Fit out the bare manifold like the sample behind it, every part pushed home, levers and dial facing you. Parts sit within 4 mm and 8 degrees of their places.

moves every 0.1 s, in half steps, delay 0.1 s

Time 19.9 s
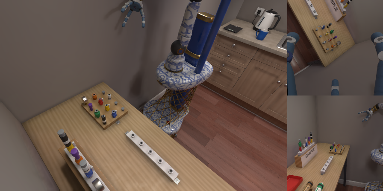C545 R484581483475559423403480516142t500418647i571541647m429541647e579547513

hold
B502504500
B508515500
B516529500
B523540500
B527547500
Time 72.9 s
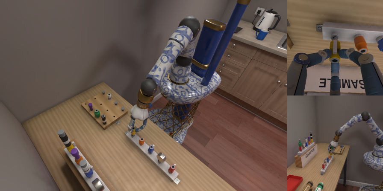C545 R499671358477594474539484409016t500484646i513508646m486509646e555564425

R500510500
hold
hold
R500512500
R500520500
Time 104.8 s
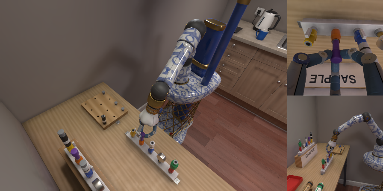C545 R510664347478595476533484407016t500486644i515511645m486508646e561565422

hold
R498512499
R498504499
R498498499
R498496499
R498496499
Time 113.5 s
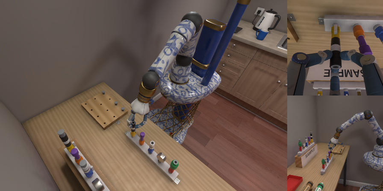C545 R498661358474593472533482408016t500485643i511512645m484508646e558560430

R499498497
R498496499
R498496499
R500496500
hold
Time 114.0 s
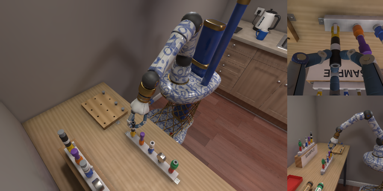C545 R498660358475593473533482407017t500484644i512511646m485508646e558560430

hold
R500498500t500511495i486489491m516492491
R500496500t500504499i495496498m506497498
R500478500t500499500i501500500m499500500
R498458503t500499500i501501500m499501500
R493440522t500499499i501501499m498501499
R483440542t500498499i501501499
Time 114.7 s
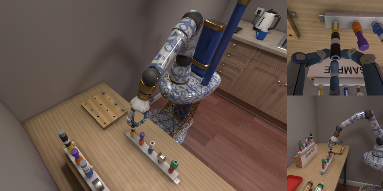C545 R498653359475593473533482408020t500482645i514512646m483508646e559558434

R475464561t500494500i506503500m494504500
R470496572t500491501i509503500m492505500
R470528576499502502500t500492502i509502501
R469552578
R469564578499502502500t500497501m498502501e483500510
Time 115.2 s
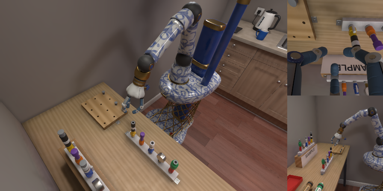C545 R490653377474592472533481407039t500473646i523515646m475513646e557554444

R469564578i502500500
R469562578501502503500m500501500
R469562578
R470560572500502500500
R474556562500502500500
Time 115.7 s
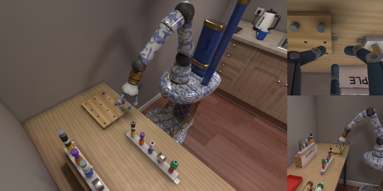C545 R482670397472592472532481407041t500471646i525515646m475514646e548555448

R483544542
R494532520
R498518506
hold
hold
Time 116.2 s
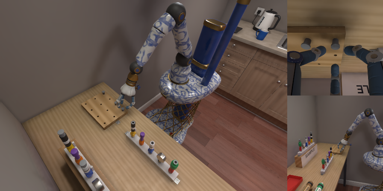C545 R480678403472592472531481407041t500471646i525515646m475514646e542557450

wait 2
R500510500t500503500i498499500m502499500
R500522500t500505500i496497500m504498500
R500528500
R500528500t500505500i496497500m504498500
R500520500t500505500i496498500m504498500
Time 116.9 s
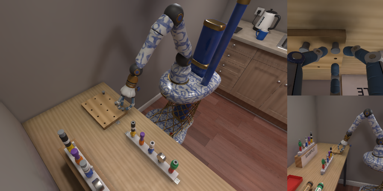C545 R480682403472592472531481407033t500476646i522513646m478513646e538559449

R500514500t500505500i496498500m504498500
R500508500t500505500i496498500m504498500
Rt500505500i496498500m504498500
Rt500505500i496498500m504498500
Rt500505500i496498500m504498500
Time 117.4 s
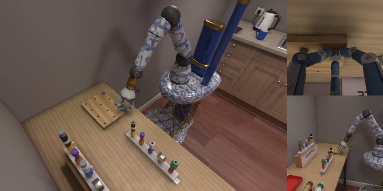C545 R480685403472592472531481407022t500482646i517510647m483510646e536560449

Rt500505500i496497500m504497500
Rt500502499i497498499m503498499
Rt500508495i489493493m511493493
Rt500514492i481489488m519489488
R500496500t500516491i479489486m521488486
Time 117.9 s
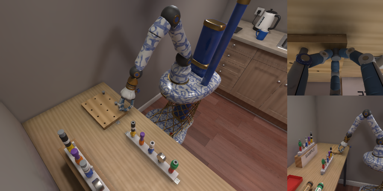C545 R480685403472592472531481407015t500486646i514508647m486508647e536560449

R500478500i480490488
R501454498
R511434488
R521428473
R537434450
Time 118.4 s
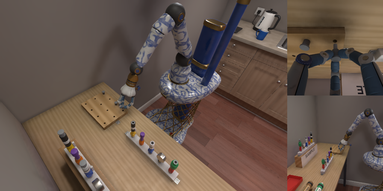C545 R481674402472592472531481407012t500488645i513507646m486508646e546555449

R549444432
R556450422500498500500
R559452421
R559450421501496498500
R559452421
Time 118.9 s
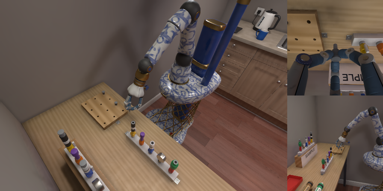C545 R495660383472592472532481407012t500488645i513507646m486508646e560553445

R558458419500496500500
R559464417500496500500e531506473
R561472414500496500500
R564480413498496499500
R564484413499494497500
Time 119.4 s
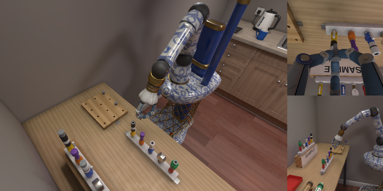C545 R510650361473592472535482408012t500488645i513507646m486508646e568554438

R564484413501494498500
R563484412500496500500
R564482413500496500500
R564482413498496499500
R563484412498496499500
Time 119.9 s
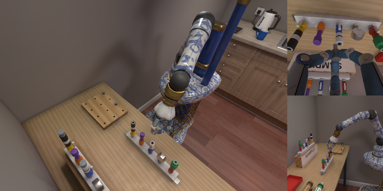C545 R526646340475593472539483409012t500488645i513507646m487508646e572559428

R561484414e524542446
R562486416500496500500
R555498426
R541514443i480491488
R524526465
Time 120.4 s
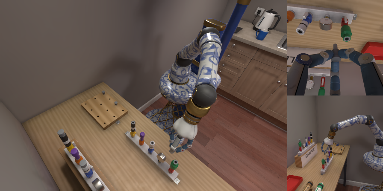C545 R543644317476593472541483410012t500488645i513507646m487508646e577573412

R512528482
R503518495
hold
hold
R500500500
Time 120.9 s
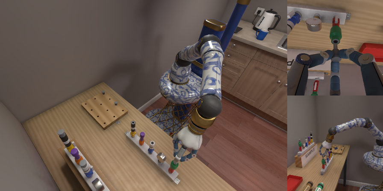C545 R545648313476593471541483411012t500488645i513508646m486508646e578575410

R500502500498500499500
R499506502493500500500
R498508506488500499500
R499512504491500499500
R499512502
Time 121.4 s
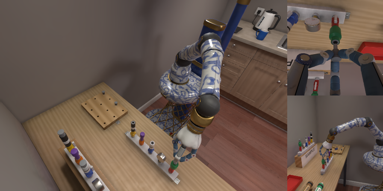C545 R545650314477591466541477412012t500488645i513508646m486508646e578573412

R500518500
R500522500
R500516500
hold
Rt500513493m521490487
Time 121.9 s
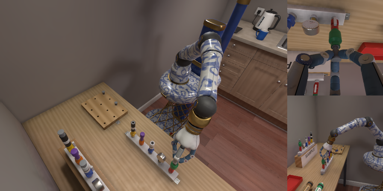C545 R545653314477591465541477412012t500488645i512508645m486508646e578573412

hold
Rt500510495i485492492m517492491
R500500500t500503499i495497498m506497498
R500498500t500499500i501500500m499500500
Rt500499500i501501500m499500500
R500494500t500498499i501501499m499501499
R500470500t500498499i501501499m499501499
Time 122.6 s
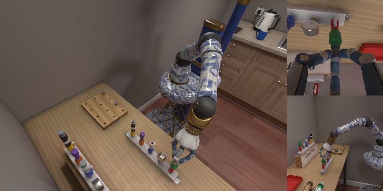C545 R545654314477591465541477412016t500486646i515509646m484509646e578573412

R499448497t500493500i504503500m495503500
R498458499t500489500i508504500m493504500
Rt500491501i506503501m494503501
Ri504502501
hold
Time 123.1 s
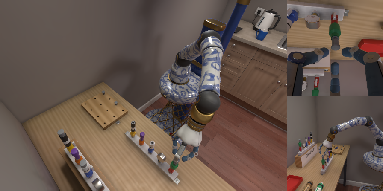C545 R545646313477591465541477412034t500475646i521513646m478512646e578572413

Rt500501501i499499501m502499501
R500500500503502499500t500503501i496497500m504498500
R500502500503506499500t500504501
R500502500503506499500t500505500i495497500m505497500
R502502501504506501500t500506500i495497500m505498500
R500500500504506501500t500506500m504498500
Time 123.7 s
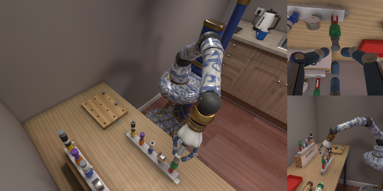C545 R545647313476592468538479410025t500479647i518510647m482510647e578574411

R500502500504506501500t500505500i495497500m505497500
R498502499503506499500t500505500i495497500m505497500
R500502500503506499500t500506500i495497500
R500502500503506499500t500505500i495497500m505497500
R500502500503504499500t500506500i495497500m505497500
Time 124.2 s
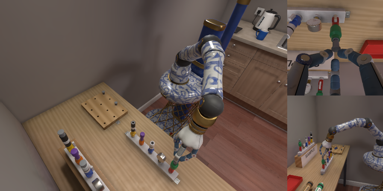C545 R545647313474593473533482407009t500488647i511506647m489507647e579576409

Rt500506500i495497500m505497500
R500502500t500506500i495497500m505497500
R500508500t500503499i496497498m504498498
R500514500t500505497i493496496m507496496
R500518500t500506497m507496496
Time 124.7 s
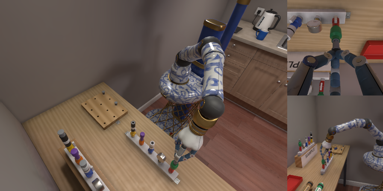C545 R545649313474593474532483407000t500493648i507504648m493504648e579577408

R501524503t500509496i489493494m511493494
R501528503t500516491i480488486m520488486
R502530501t500522486i473482478m528483477
R501530498
Rt500520487
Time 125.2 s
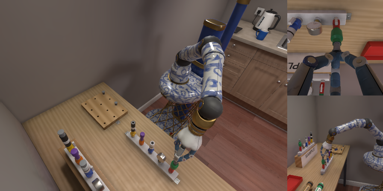C545 R545651314474593473532482407000t500496646i504506647m494505647e579577409

hold
hold
R501504498t500516490i478484482m524485481
R500488500t500500497i494493493m508494492
R494466505t500481500i514505499m489506498
R487450515t500476501i520510500m481511500
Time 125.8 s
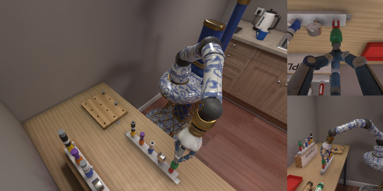C545 R545650314474593474532483407000t500494646i505504646m493504646e579576409

R472454537
R455468559t500489501e494452544
R440488577
R434508586
R431520591i501500500
